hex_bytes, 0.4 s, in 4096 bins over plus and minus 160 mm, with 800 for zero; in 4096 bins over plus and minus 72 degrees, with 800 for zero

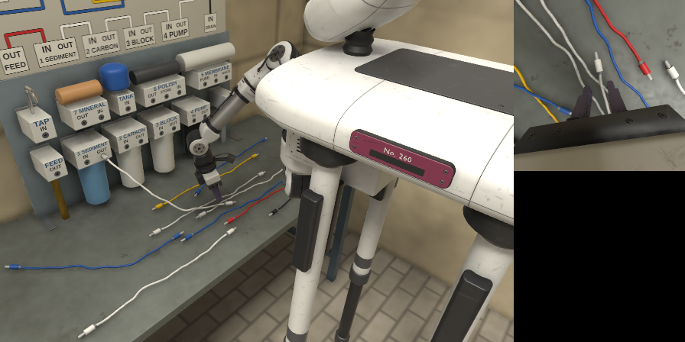R -112 802 1060, 23 97 10, 38 0 -92, 29. Base. Camera 855, 2 55 83, 100 -3 0

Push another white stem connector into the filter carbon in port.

9957F88047E38FC7D5BDA800800800
